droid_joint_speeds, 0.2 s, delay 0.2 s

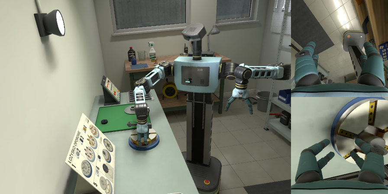R joints 76 22 -76 52 -106 93 12, 598 -199 60, -6 -4 -100, -96 -28 7, 60, tips 18 -31 132, 19 45 132, -19 36 131, -19 -21 129. L joints 138 86 -123 135 -77 99 -41, 332 301 207, 0 0 -100, 0 -100 0, 112, tips 19 66 131, 19 -66 131, -19 -66 131, -19 66 131. Torso joints 728. Base. Camera 1500 288 783, -82 -41 -40, -41 91 -8

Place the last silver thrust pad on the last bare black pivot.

[0.00, -0.01, 0.00, -0.03, 0.00, 0.00, -0.01, 0.39, 0.000, 0.000, 0.000, 0.000, -0.006, 0.003, 0.000, -0.020, 0.002, 0.000, 0.000, 0.000, 0.00, -0.01, 0.00, -0.01, 0.00, -0.01, 0.00, 0.00, 0.000, 0.000, 0.000, 0.000, 0.000, 0.000, 0.000, 0.000, 0.000, 0.000, 0.000, 0.000, 0.000, 0.000, 0.000, 0.00]
